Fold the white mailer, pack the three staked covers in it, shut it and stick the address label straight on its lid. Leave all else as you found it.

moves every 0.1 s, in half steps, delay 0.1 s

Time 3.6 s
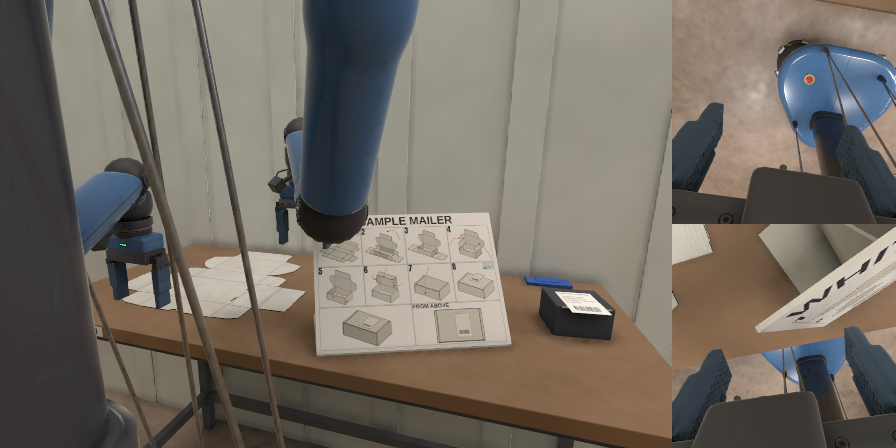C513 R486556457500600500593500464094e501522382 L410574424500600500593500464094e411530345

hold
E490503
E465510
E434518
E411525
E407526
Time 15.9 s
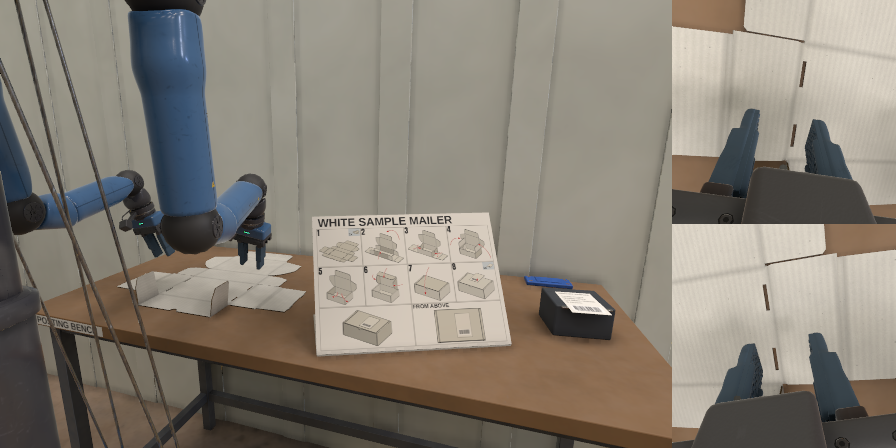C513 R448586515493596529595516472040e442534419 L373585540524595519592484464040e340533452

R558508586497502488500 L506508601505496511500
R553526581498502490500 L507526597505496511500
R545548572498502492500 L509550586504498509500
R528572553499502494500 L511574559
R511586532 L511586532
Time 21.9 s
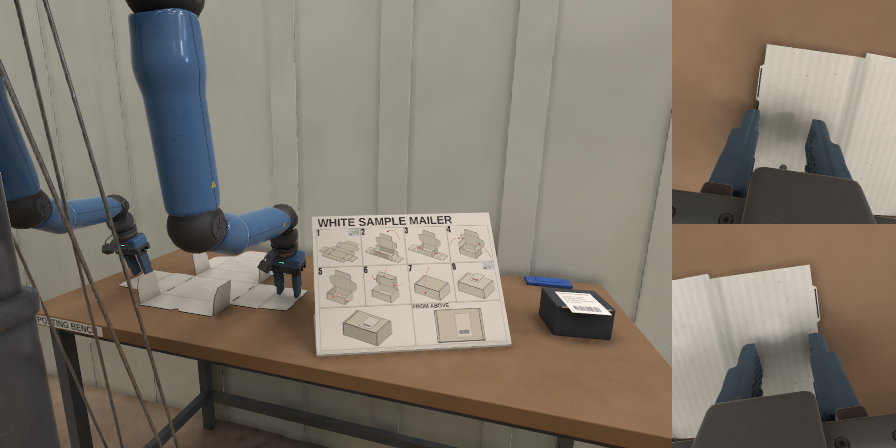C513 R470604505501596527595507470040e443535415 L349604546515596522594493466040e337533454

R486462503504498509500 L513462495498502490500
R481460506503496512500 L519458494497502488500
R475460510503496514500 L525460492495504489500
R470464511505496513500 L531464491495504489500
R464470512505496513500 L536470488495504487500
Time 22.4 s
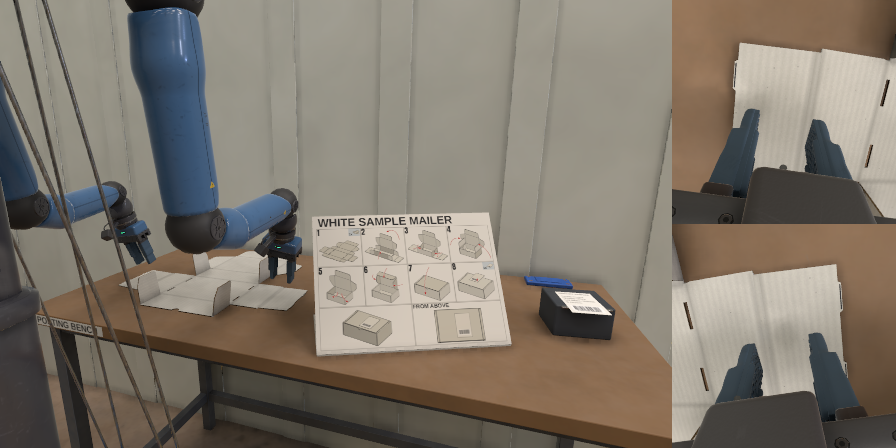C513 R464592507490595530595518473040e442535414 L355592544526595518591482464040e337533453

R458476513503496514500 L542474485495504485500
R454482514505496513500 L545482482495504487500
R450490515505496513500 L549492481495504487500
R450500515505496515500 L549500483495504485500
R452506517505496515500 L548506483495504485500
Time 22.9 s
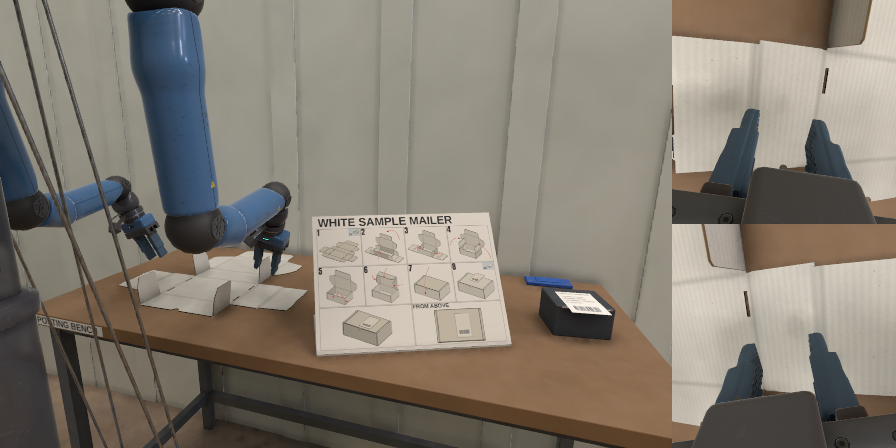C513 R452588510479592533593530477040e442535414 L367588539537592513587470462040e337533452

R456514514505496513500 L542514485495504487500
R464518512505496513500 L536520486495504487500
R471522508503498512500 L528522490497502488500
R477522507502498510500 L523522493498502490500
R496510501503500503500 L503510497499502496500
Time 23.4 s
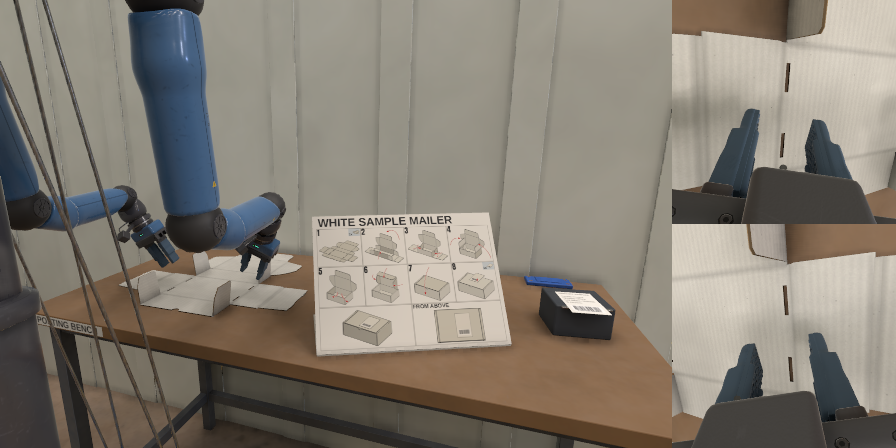C513 R442594514466587536589542481040e442535416 L377594536549587508581458460040e338533452

R521488493498502492500 L479488507504498507500
R532482489495504485500 L468482511505496515500
R529492492494504483500 L472492510506494517500
R525502492494506481500 L477502509506494519500
R523504493494506481484 L477504509506494519484
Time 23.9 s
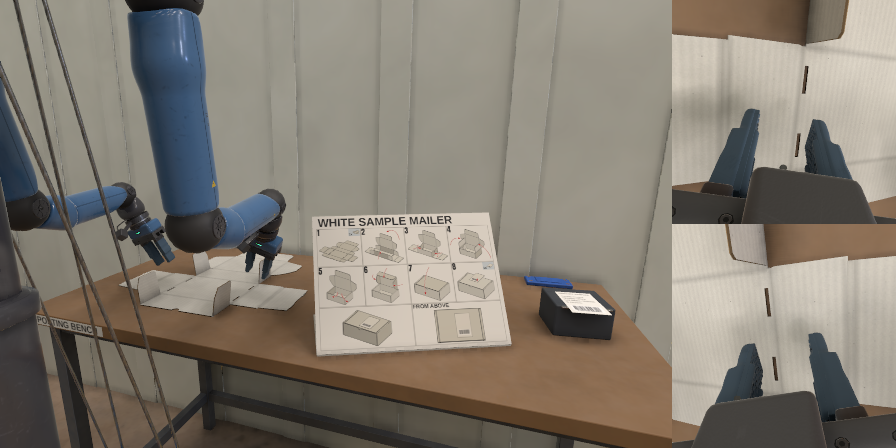C513 R448592512476591534592532478040e442535415 L372592538539591513587468462040e338533452

R536520486491508477500 L464520512507492523500
R558544477490512472500 L440544517508488529500
R551542479493510477500 L448542514507490523500
R524520489495506489500 L475518506505494511500
L494502501
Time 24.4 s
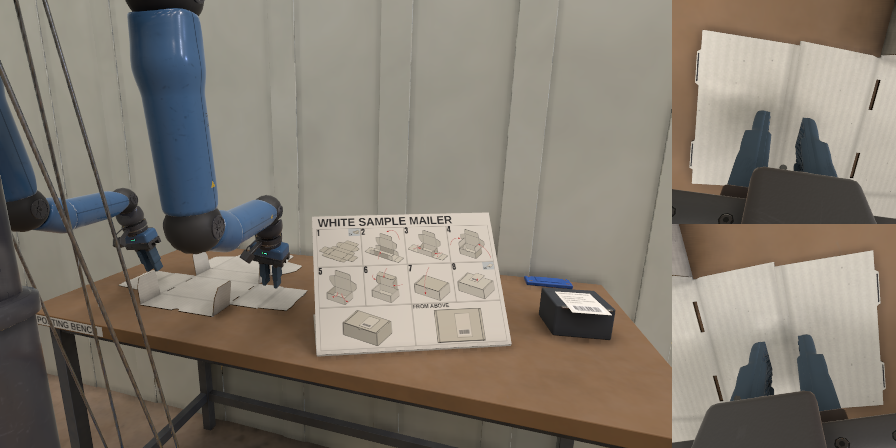C513 R459600508498596528594511468024e442535414 L360599541518596521594489468024e338534450

R500498500500500500476 L500498500500500500476
hold
hold
hold
hold
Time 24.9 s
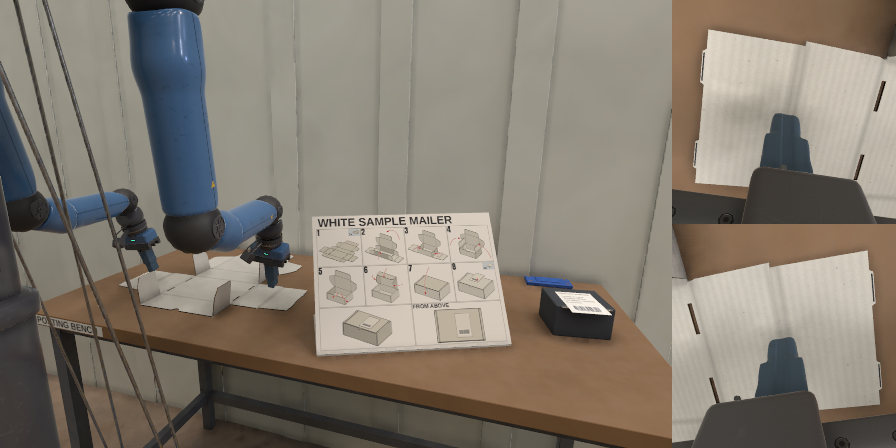C513 R459599508498596528594511468000e442535414 L360599541518596521594489468000e338534450

R498490500 L502488500
R496474501 L504472499
R492460502499500494500 L507462496503500505500
R484456503495500489500 L515456495505500511500
R477456507494500483500 L523456491506500517500
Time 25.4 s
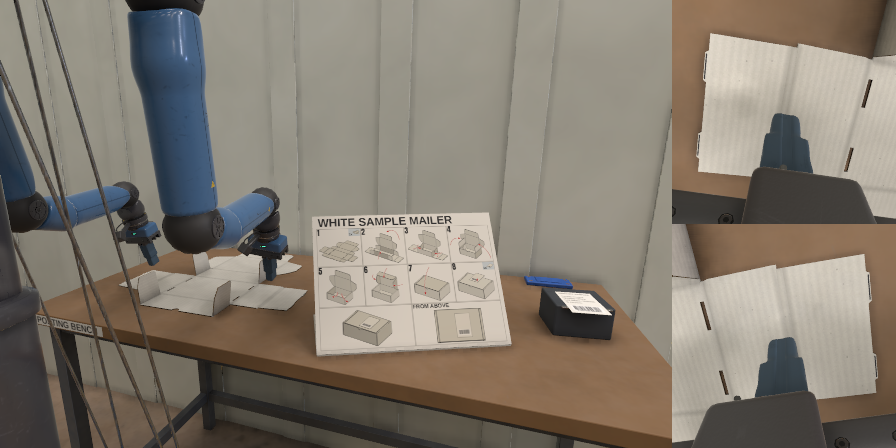C513 R457592508502596526595506468000e441535414 L362592541514596523594494468000e339534449

R470456513493500477500 L528458490507500523500
R464460514490500475500 L536462488508500525500
R460464515491500477500 L540466487507500523500
R456470516493500479500 L544470486507500521500
R454476516494500481500 L546474484506500519500
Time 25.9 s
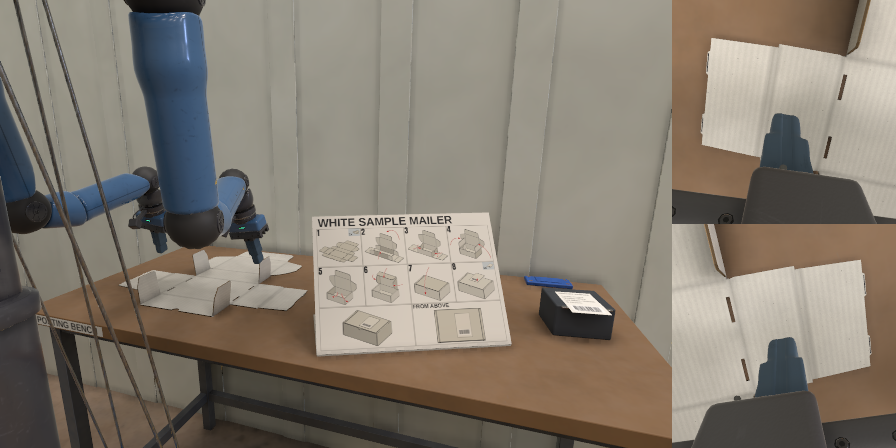C513 R448582512521596520594486468000e440534419 L371582538495596529594514468000e341534448

R482494504497500497500 L517492494501500504500
R530516489505500515500 L470516511495500485500
R559536479510500528500 L443538519490500472500
R559548479512500534520 L441550519488500466520
R542538485510500526500 L458538513492500473500
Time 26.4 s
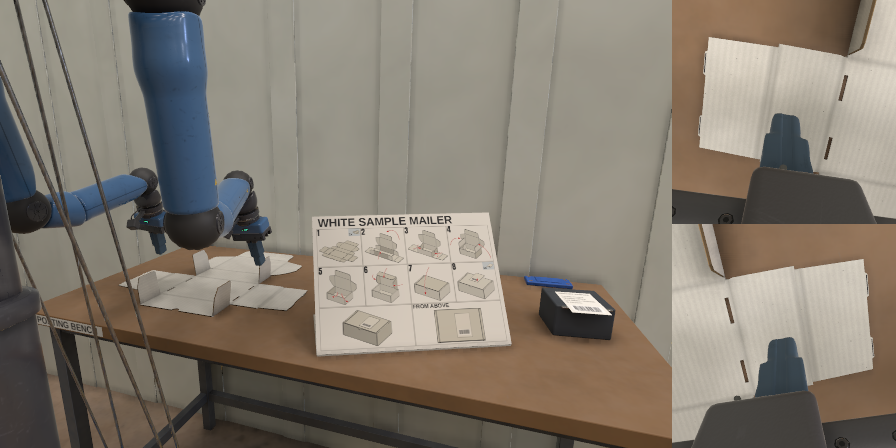C513 R452586510513597523595495468000e440535418 L367586539504597526594505468000e341534448

R517518494 L481516506
hold
hold
hold
hold
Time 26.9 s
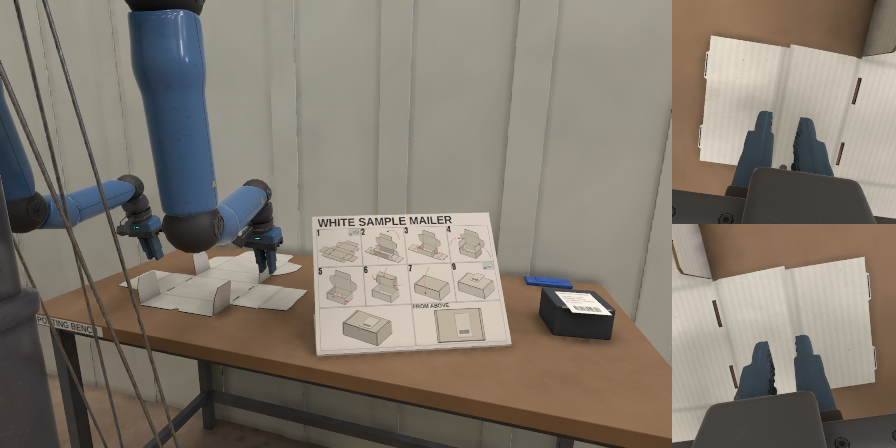C513 R455589509505597526595504468020e441535415 L363589540512597523595496468020e339534449

hold
R499456494497492497540 L505454495499506504540
R495416489494482493540 L512414487498514511540
R486424485494474491540 L520422477499524513540
R478452482494468489540 L528450469496532511540
R473474481494466491540 L532474466496536511540
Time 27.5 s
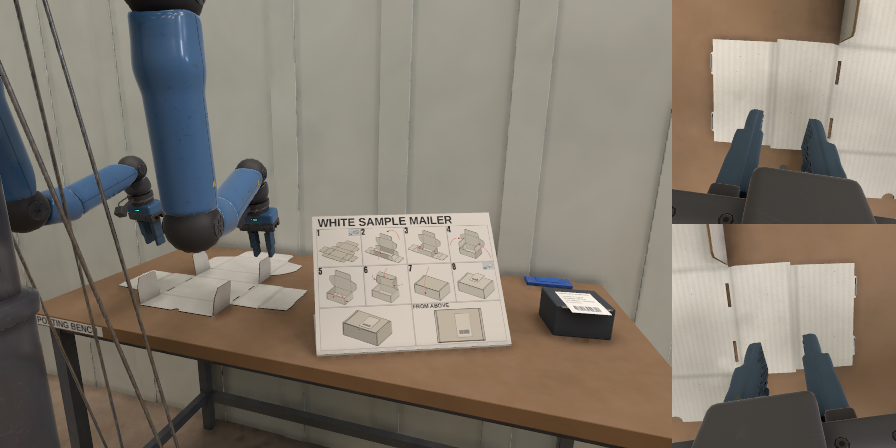C513 R453575506507597523599496486046e441535415 L367574536508598520588503452048e340534449

R471490482494466493540 L532492466498536509540
R469500480494466493534 L531502464498536509534
R469500480496466493500 L531504463498536509500
R469502482496466493500 L531504463497536507500
R471502480497464495500 L531506463497536507500
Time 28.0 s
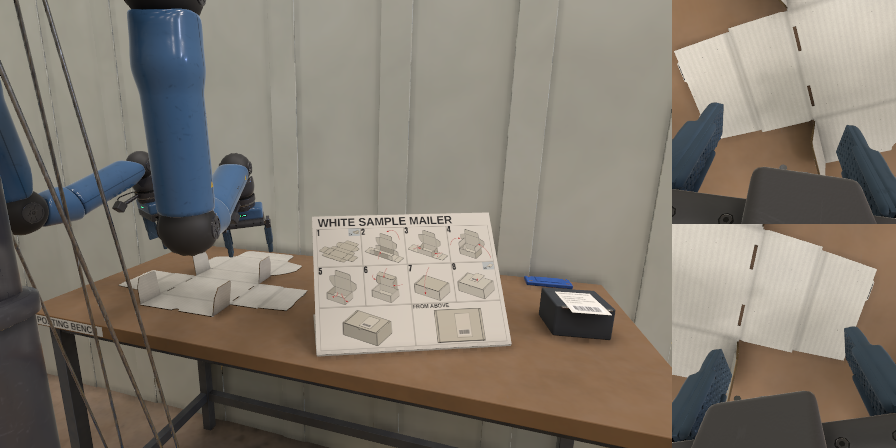C513 R445574501507597521598490515094e440535411 L375574527506598517568508427094e341534446

R473504479497464495500 L530510461497536505500
R473506481496466493500 L530512459497536505500
R476508483494466493500 L530514459497536505500
R478508482495466495500 L530514459497536505500
R480510482497466495500 L530516459495536505500
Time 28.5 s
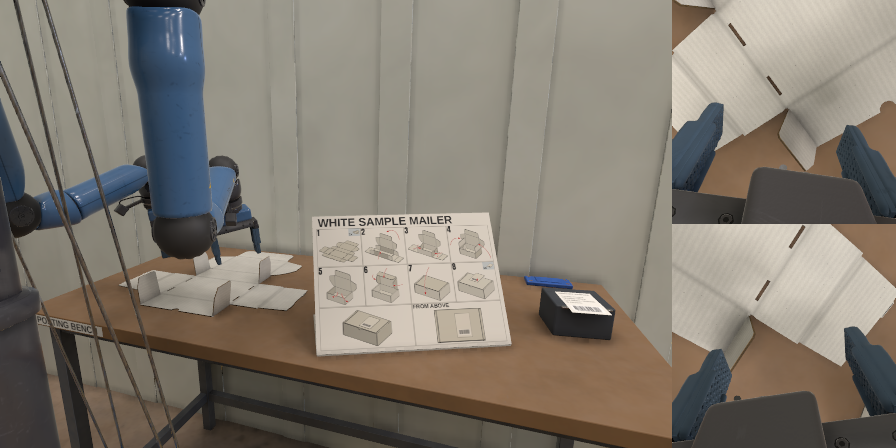C513 R438576496506598519587485547094e440535407 L384577516506599512539509408094e340535442

R482510482497466495500 L530516459495536505500
R484512481497466495500 L530514459497534505500
R486514481497466495500 L528516459497536505500
R487518480497466495500 L528520461495536505500
R487520480495466495500 L529528463495536505500
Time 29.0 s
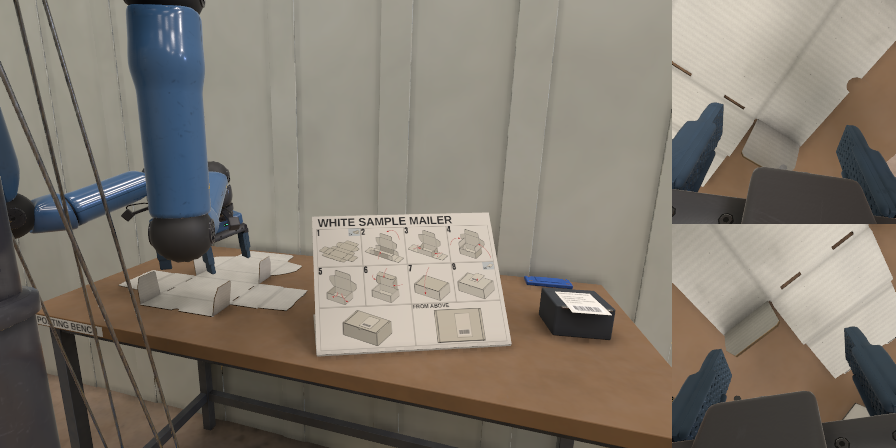C513 R433580490505598518563483575094e441535402 L392582504503600507502507400094e340535439

R488524482495466495500 L530546467495536505500
R488532484497466495500 L528566471493534504500
R489552486495468495500 L528582479490530502500
R490570492495474497500 L523590485490528502500
R494586499496482499500 L514570491492518502500
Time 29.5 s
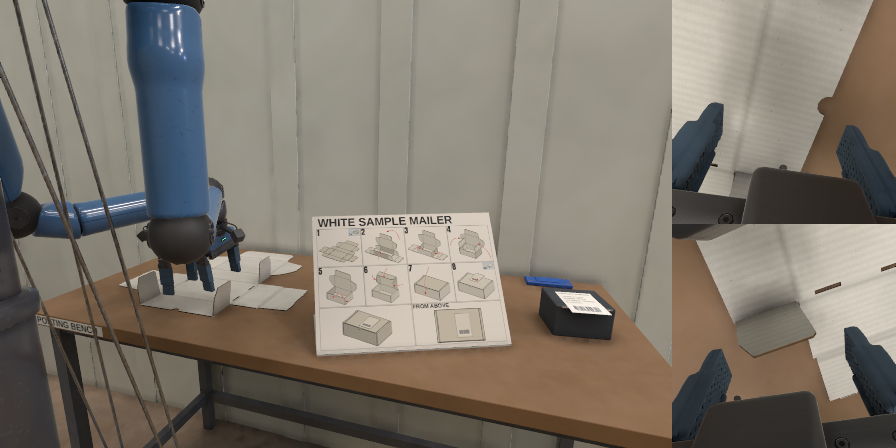C513 R430590487505599515539484591094e442535399 L399599497500600500473500404094e342535440

R496590501496488499500 L505546497496506501500
R498556500498494500500 L502534500496500501500
R498516500 L500530500496500501500
R502494508500500500500 L498528498
R506486517
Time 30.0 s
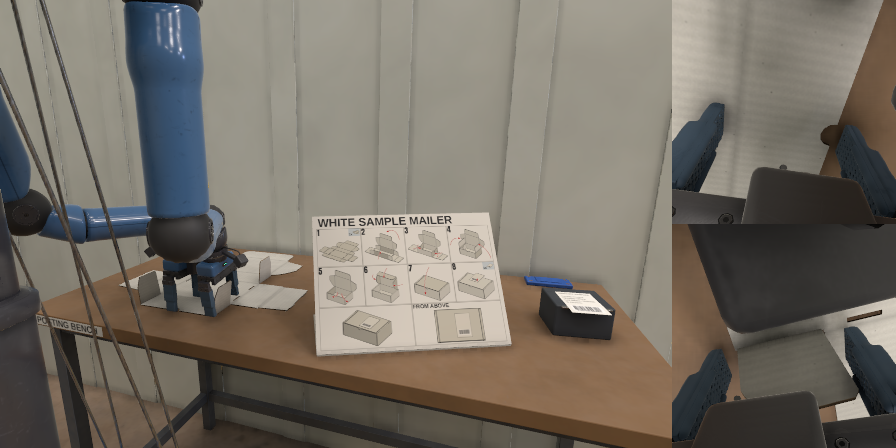C513 R429604486505599514531486594094e441535402 L401608496500600499468499405093e345534443

R509480521
R505476515
R505472515
R506472517
R507470523
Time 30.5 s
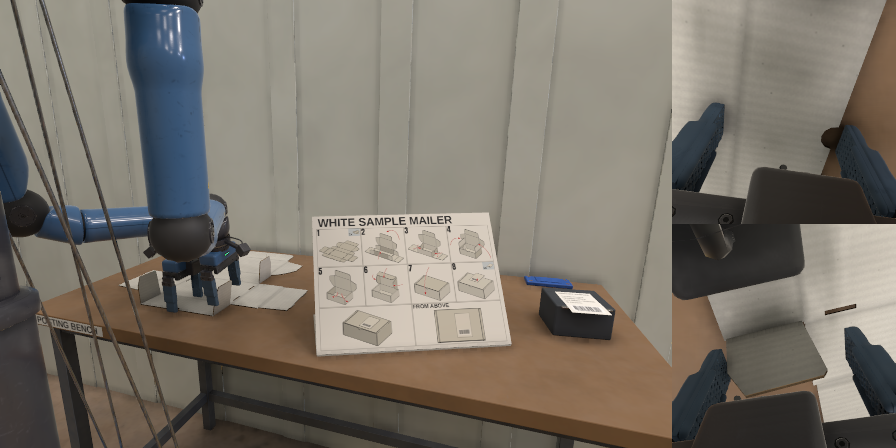C513 R430598489504599513532486594094e441535403 L401608496500600500468500405093e345534443

R509468531
R513468540
R516472546
R517474551
R519480557
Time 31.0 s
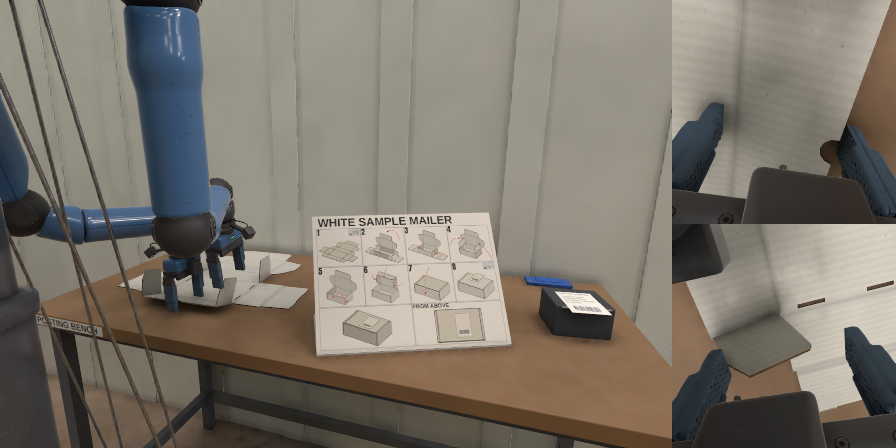C513 R433589496504599512532487594094e440535410 L401608497500600500469500405094e345534443

R520490563
R520498565
R522510563
R521518557
R516526544
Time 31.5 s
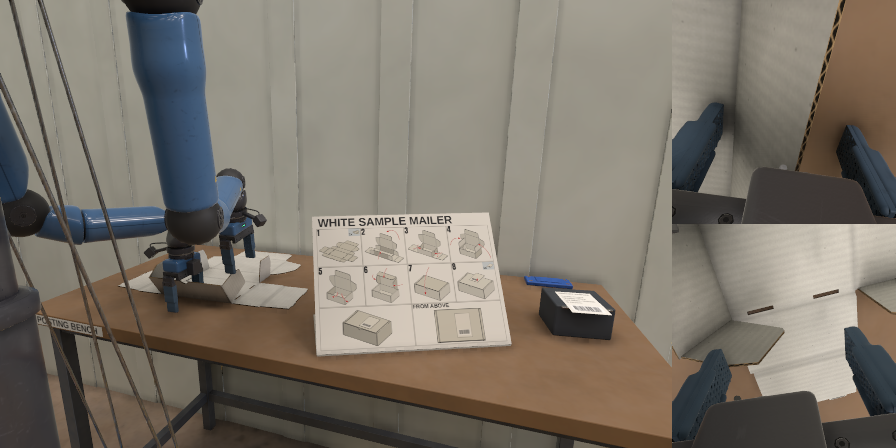C513 R438585512504599512532488594094e439533426 L401608497501600500469501405094e345534443

R513530532
R508528519
R504526507
R502524502
R502524500
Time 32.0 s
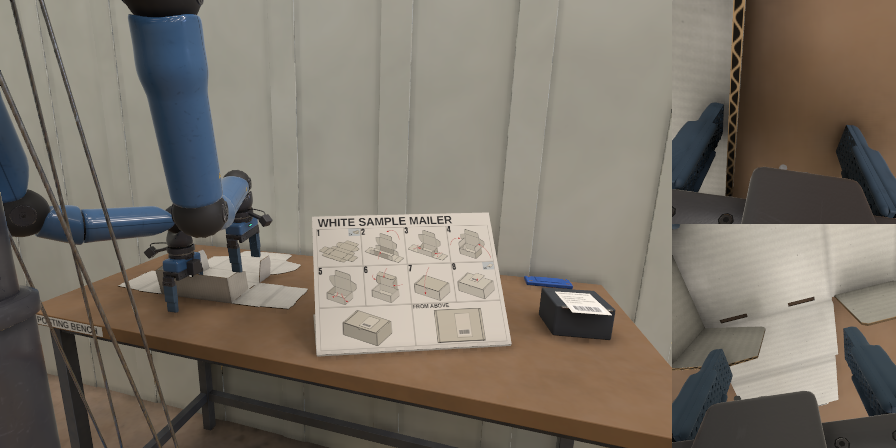C513 R439587517504599512532487594093e440532431 L401608497500600500469500405094e345534443

hold
hold
R505524511502498500500
R507524521502496500500 L495522495
R506520517 L498510498491498504500
L500498502495496503500
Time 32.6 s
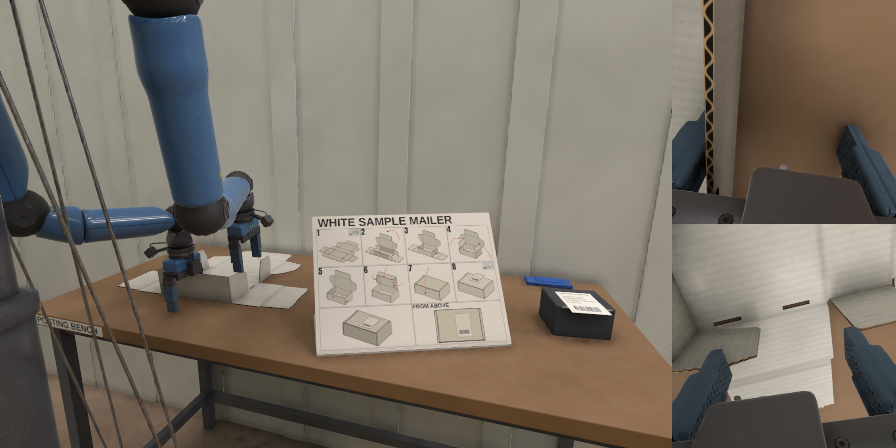C513 R440588520503599512530488595094e440532434 L401608497500600500469500405094e345534443

L501488504496498501500
L502482510
L509484533
L520492561
L525500576
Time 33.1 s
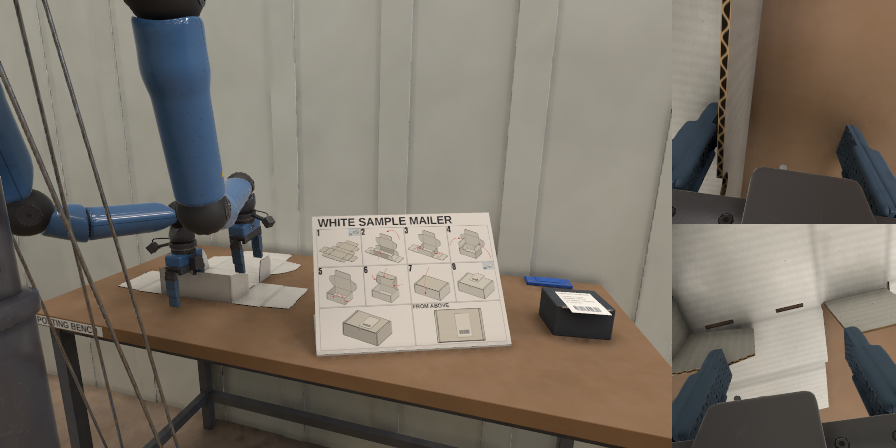C513 R440588520504599513530487594094e440532433 L403605502500600499470499405094e350533448

L523504575
L515510550
L507516523
L501518504498500500500
R499506496 L500518498
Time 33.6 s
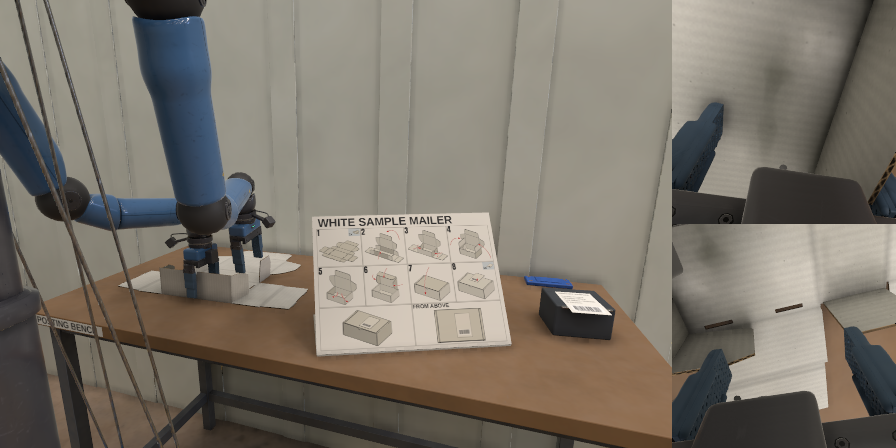C513 R440589521504599512530487594094e440531433 L407608516500600498470498405094e357529459

R499494494 L499522496497500503500
R500482502 L500526498495500503500
R511476532502498500500 L499526496492500502500
R520478565
R527494584502500500500
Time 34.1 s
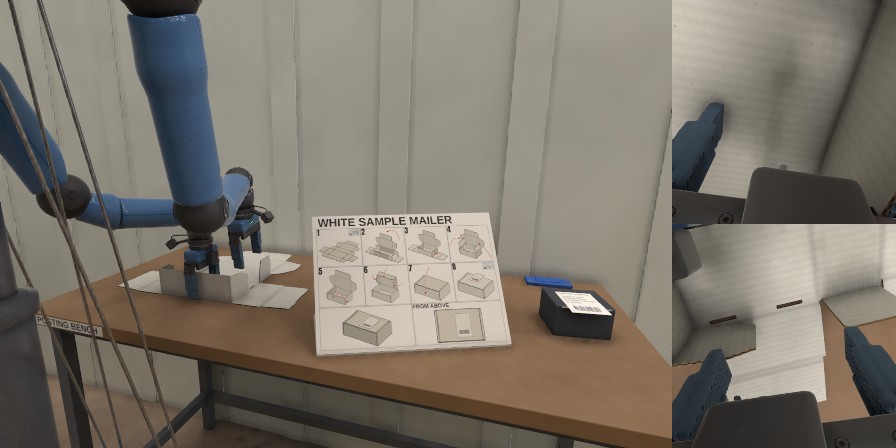C513 R441584523504599514529485595094e440530438 L407608516500600499470499405094e357529459

R528512590
R525536576
R520558561
R512576534496500501500
R505584513492500502500
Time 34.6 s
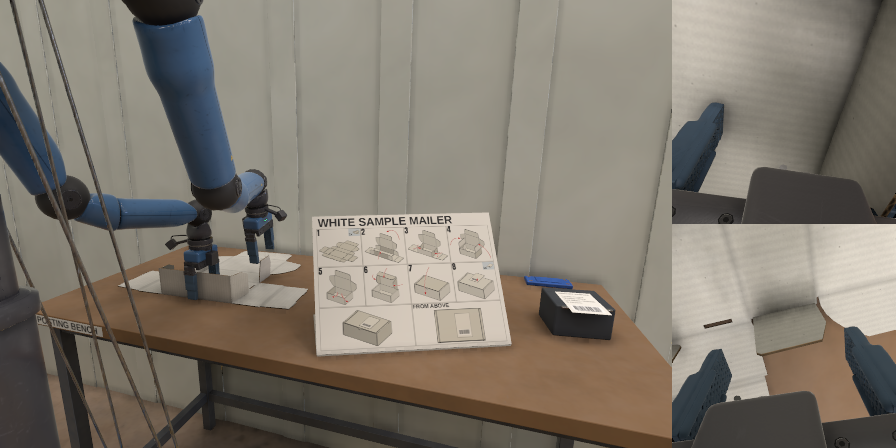C513 R447592542504599514529485594094e442521457 L407608516500600500470500405094e357529459

R501576504
R500558502497500503500
R499530494
R498504490
R498488490
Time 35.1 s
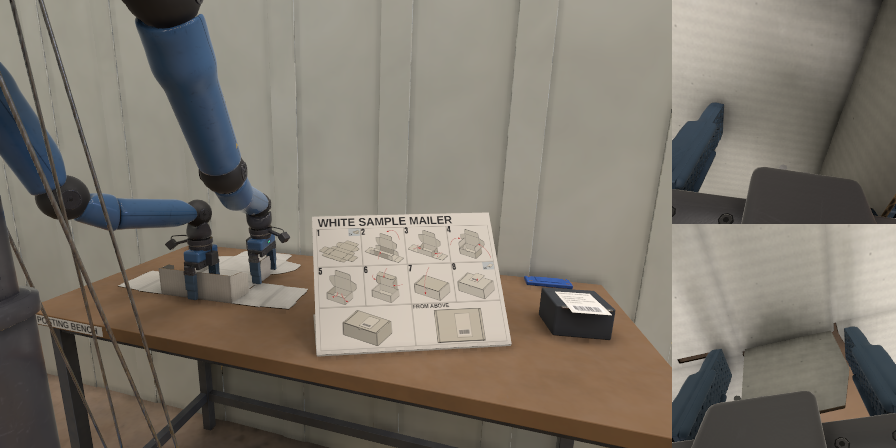C513 R447605541503599510529490595094e442518461 L407608516500600500470500405093e357529459

R499480494
R498478492
R497478488498500500496
R496478482496500501500
R495476477492500502490
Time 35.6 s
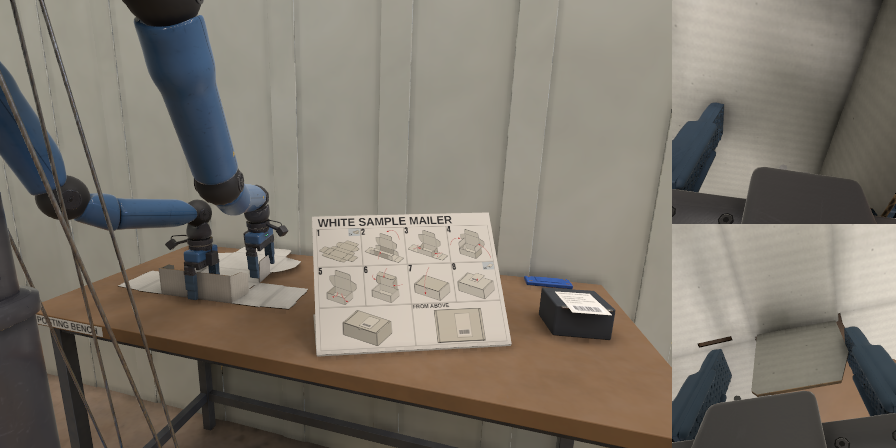C513 R446598539503599511529488595094e442522454 L407608516500600500470500405093e357529458

R492476473490500502500
R491480469486500503495
R491484467480500504500
R490486465479500507496
R490490465479500507500
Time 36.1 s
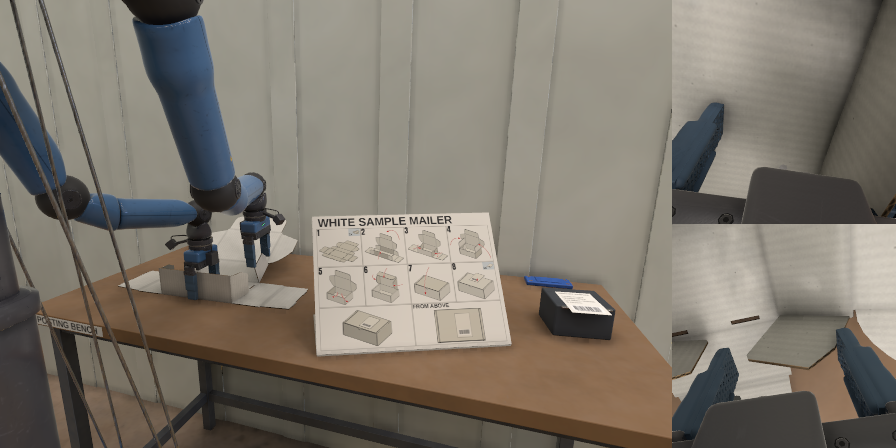C513 R444590533501600505530495595082e441524451 L407608516500600500470500405093e357529459

R490494463481500506500
R489498461483500506500
R489504461484500503500
R489510459
R489514459494500501497
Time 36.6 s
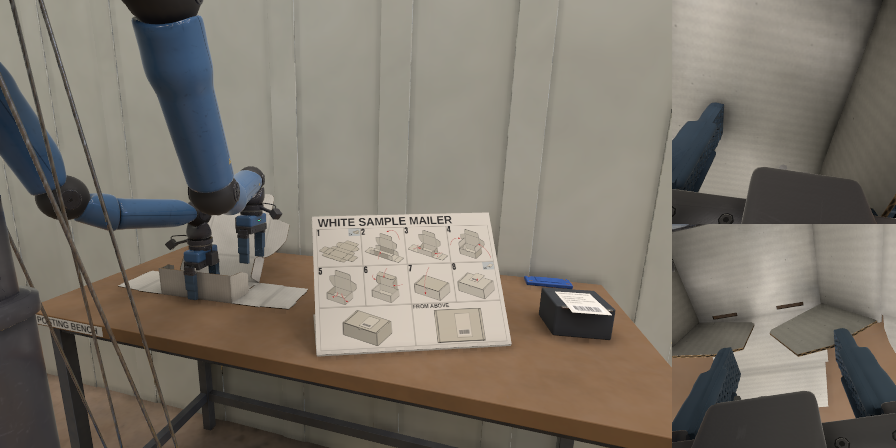C513 R441586522498600492530508595078e441526447 L407608516500600500470500405093e357529459

R490518465
R492520475500500500500
R495522487510500498500
R499524494514500497500
R502518500508500498500
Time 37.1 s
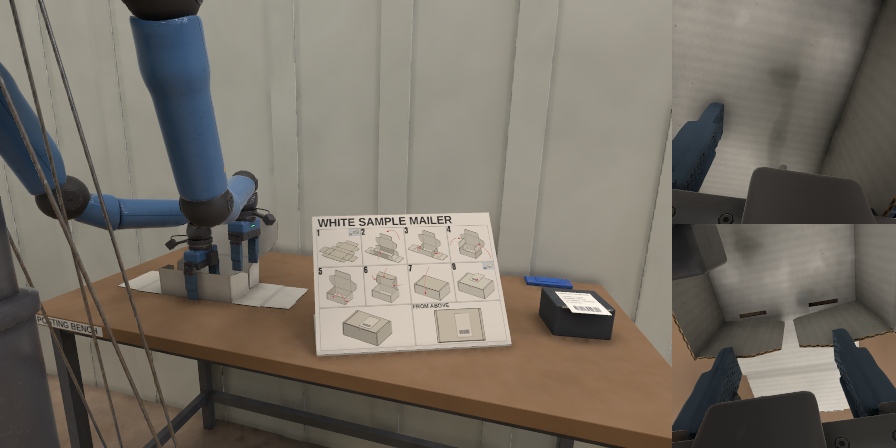C513 R438589515499600496530504595075e440530438 L407608516500600500470500405093e357529459

hold
hold
hold
hold
R502512502496498501497
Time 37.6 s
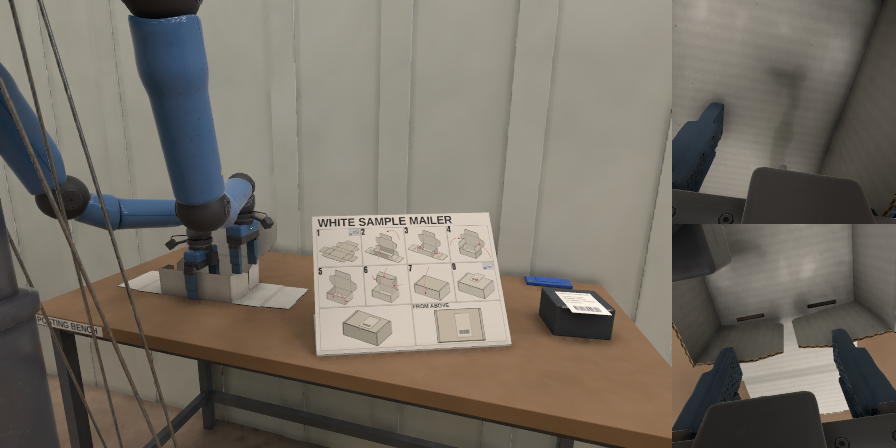C513 R438589515500600501530499595075e440531435 L407608516500600500470500405094e357529459

R500512498 L497518497
R500512498494500501500 L496480493492500502500
L492434490498498500500
L487402497504492499500
L480398500505486497460
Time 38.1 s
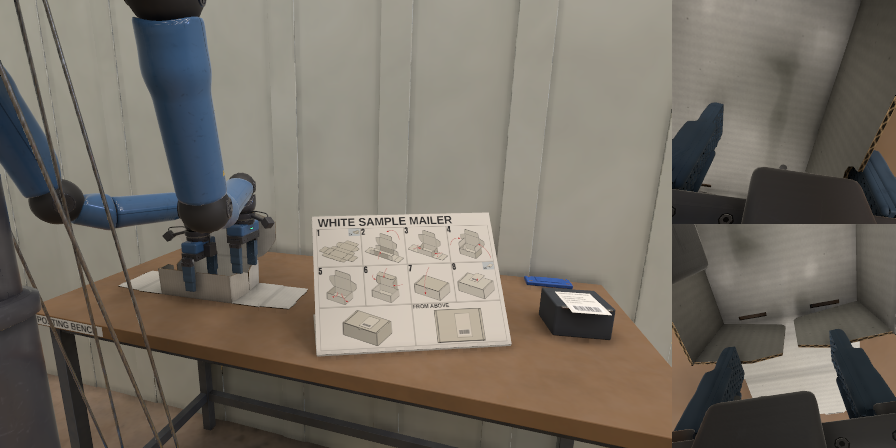C513 R438589515499600499530501595072e440531435 L406596515501600501473501404094e353531454

L473412508505478495460
L470432515503472493460
L470460521500468492500
L470482523500466490464
L468492523500464490500
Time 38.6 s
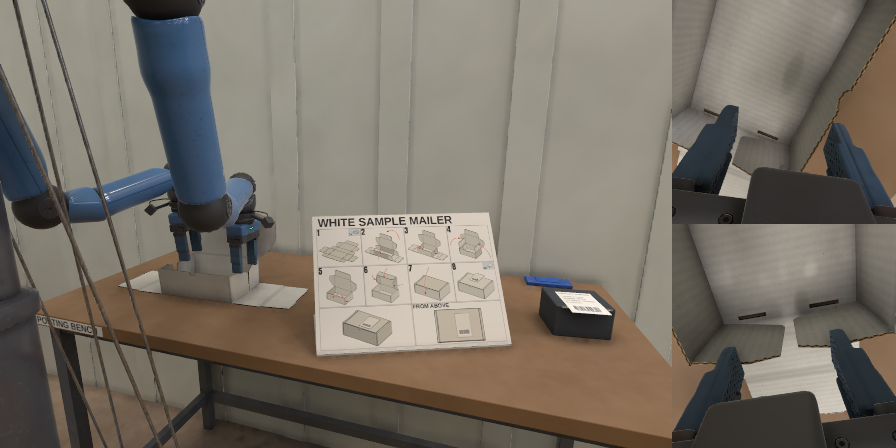C513 R438589514499600499530502595072e440531436 L399580518506600505496505400064e349532452

L470494523499464488500
L470494523499466488500
L470494523499466488500
L471494525500466490500
L471494525500466490500
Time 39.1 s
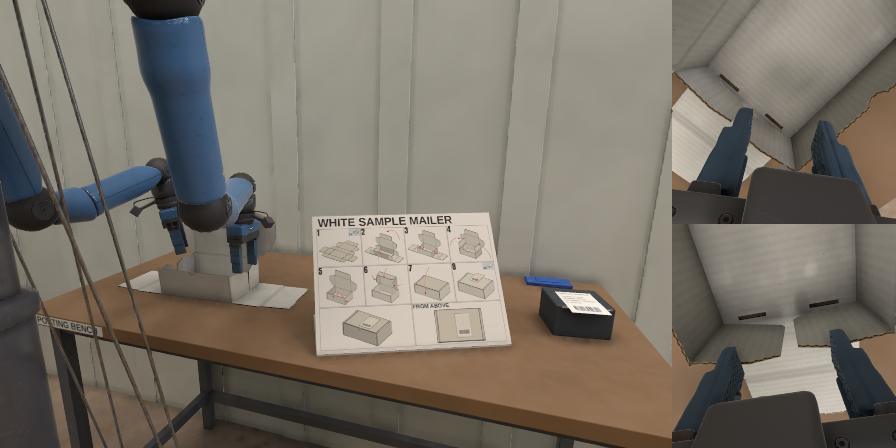C513 R438589514499600499530502595072e440531436 L389578525516598509533503405050e344533450

L471496525499464488500
L468496523499464488500
L468494523499466488500
L471494525499466488500
L471494525499466488500
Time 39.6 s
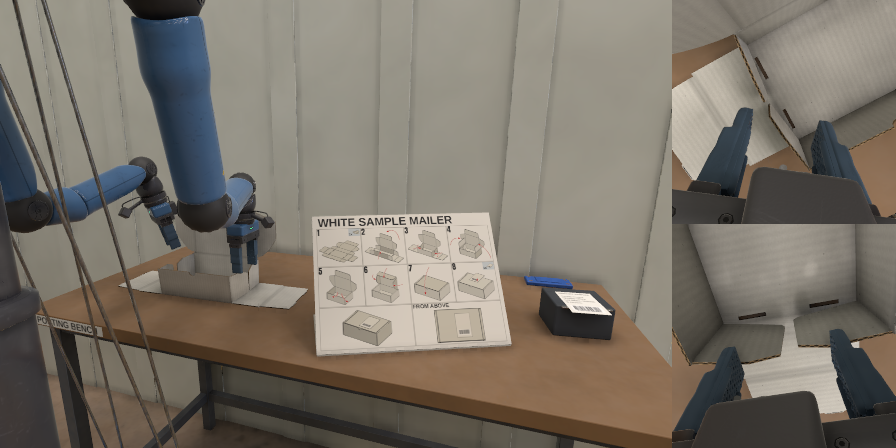C513 R438589514499600499530502595072e440531436 L382577531523596514559497420050e341534449

L469494525500466490500
L471496525498466490500
L471496525497464488500
L469494527499464488500
L467494526499466488500
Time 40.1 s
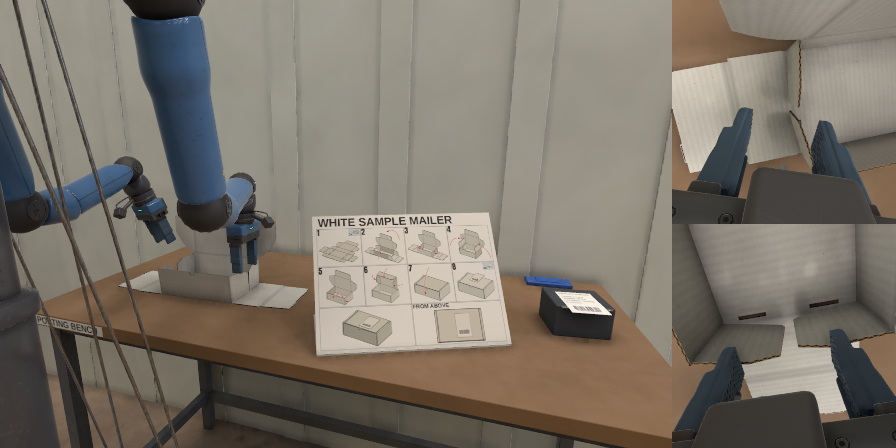C513 R438589514499600499530502595072e440531436 L373575538528594521582488444050e339534449

L461494527499466488500
L453496529499468488500
L436502533497474486500
L419514534497482486500
L428542528497492488500
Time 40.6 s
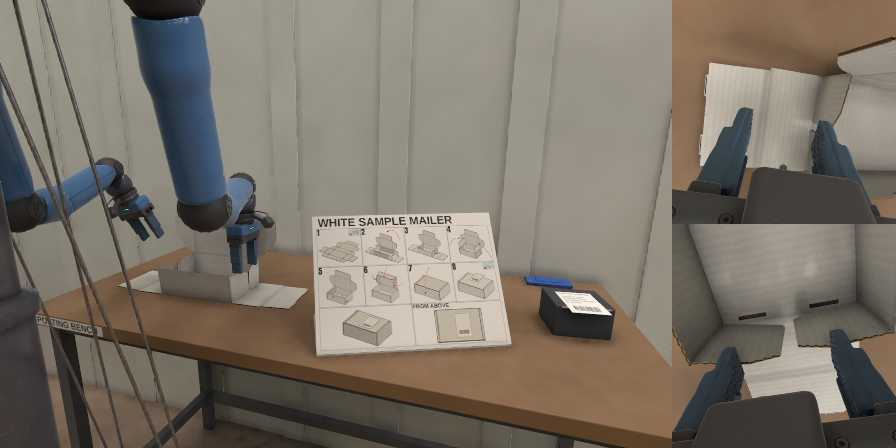C513 R438589514499600499530502595072e440531436 L359574546533590528592476469050e337534450

L451570517498498492500
L479592507497500495500
L502598500499500496500
L527580494500500498500
L544548486
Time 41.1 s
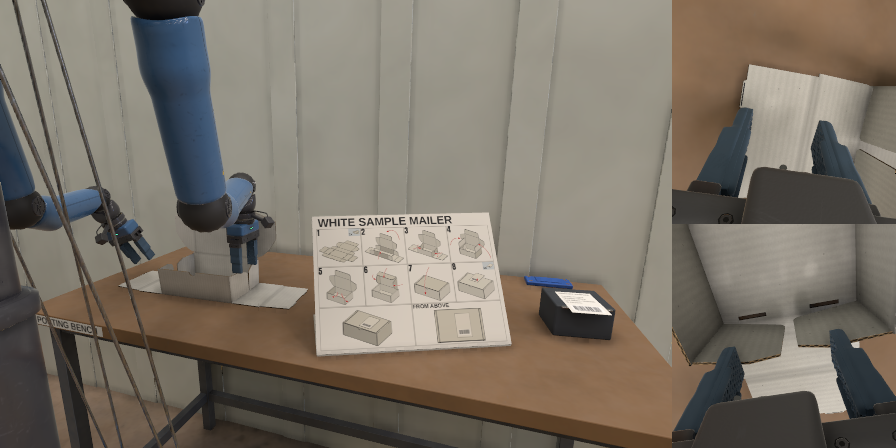C513 R438589515499600499530502595072e440531436 L352597548539588527591469472050e334533453

L544502486501500506500
L538466487505500511500
L544450488505500515500
L554450486506500517500
L568454481507500521500
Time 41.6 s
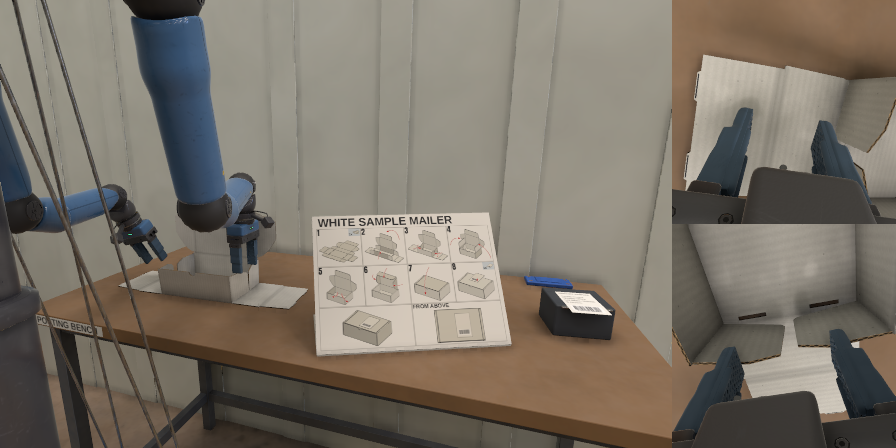C513 R438589515499600499530502595072e440531436 L365590544529591531594480471050e337534447

L581462476507500523500
L589484474507500523500
L589508474505500521500
L564522482503502512500
L533532491
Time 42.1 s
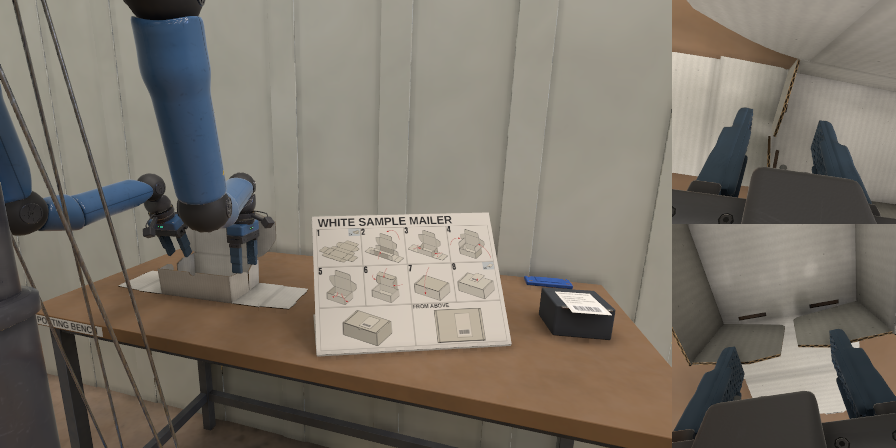C513 R438589515499600499530502595072e440531436 L385586538511593536596500470050e341534446

L512538497500500500500
L502540502
L500540502
L500540502
L498536502
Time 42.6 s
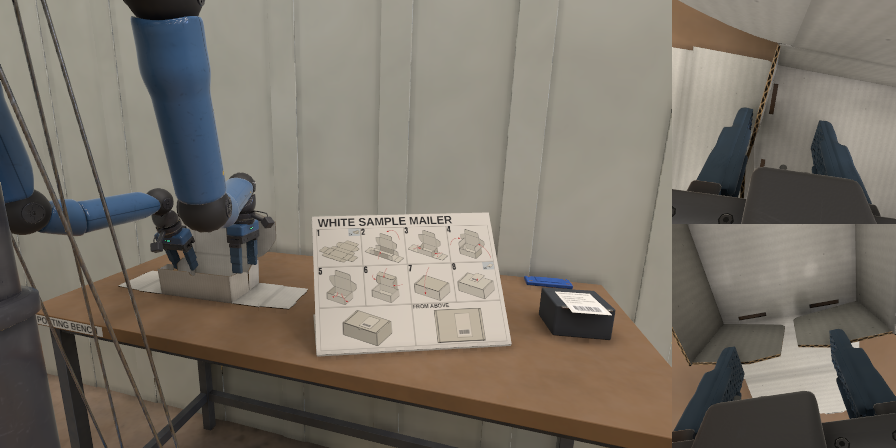C513 R438589515499600499530502595072e440531436 L388598537511593536595500470050e343534447

L496530501500500500470
L492520502
L489514505
L487510505
L489510505
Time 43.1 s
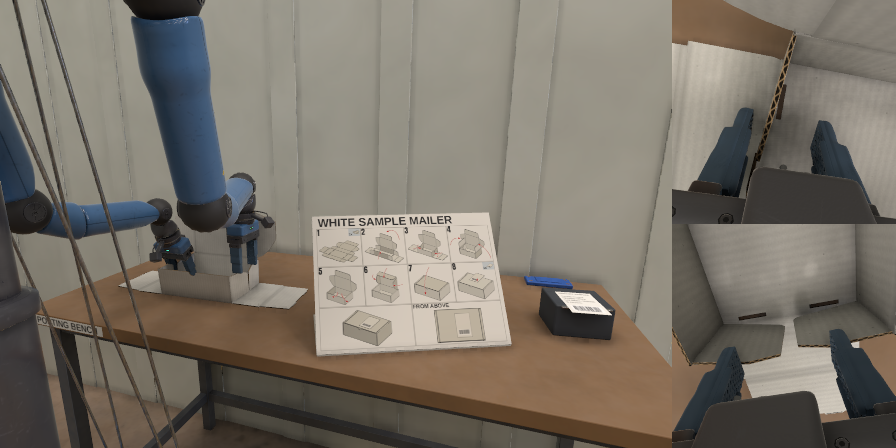C513 R438589515499600499530502595072e440531436 L386603537511593536595500470042e343534447

L495514503
L498514502
hold
hold
L500500500500500500488
hold
